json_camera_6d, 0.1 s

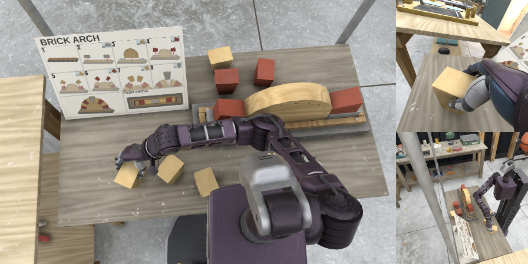R -198 118 1028, -16 70 70, -93 -35 13, 49, tips 13 10 105, 18 72 106, 3 72 105, -11 72 102, -23 67 91. Base. Camera 1873, 0 -32 -95
{"arm": {"position": [-0.198, 0.118, 1.028], "rotation": [-0.332, 0.629, -0.703, -0.929, -0.347, 0.128], "gripper": 0.049, "thumb": [0.013, 0.010, 0.105], "index": [0.018, 0.072, 0.106], "middle": [0.003, 0.072, 0.105], "ring": [-0.011, 0.072, 0.102], "little": [-0.023, 0.067, 0.091]}, "base": [0.000, 0.000, 0.000]}

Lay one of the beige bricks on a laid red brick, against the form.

{"arm": {"position": [-0.181, 0.081, 1.004], "rotation": [-0.431, 0.661, -0.614, -0.889, -0.426, 0.167], "gripper": 0.034, "thumb": [0.017, 0.053, 0.088], "index": [0.017, 0.046, 0.101], "middle": [0.003, 0.056, 0.102], "ring": [-0.010, 0.066, 0.102], "little": [-0.023, 0.067, 0.091]}, "base": [0.000, 0.000, 0.000]}
